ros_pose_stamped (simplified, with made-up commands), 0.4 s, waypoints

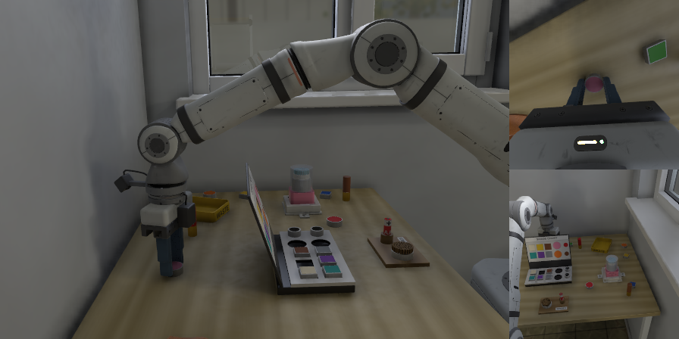R 730 23 19, 0 0 -100, -17 -99 0, 35. Base. Camera 507 719 377, 10 -96 -25, -100 -9 -2
pose: {position: {x: 0.7296, y: 0.0234, z: 0.0189}, orientation: {x: 0.996, y: -0.084, z: 0.002, w: 0.001}}
gripper: {position: 0.0347}
base: {forward: 0.0000, left: 0.0000, turn_left: 0.000}

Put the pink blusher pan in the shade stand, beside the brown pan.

pose: {position: {x: 0.6851, y: 0.0069, z: 0.1636}, orientation: {x: 0.981, y: -0.193, z: 0.000, w: 0.001}}
gripper: {position: 0.0311}
base: {forward: 0.0000, left: 0.0000, turn_left: -0.001}
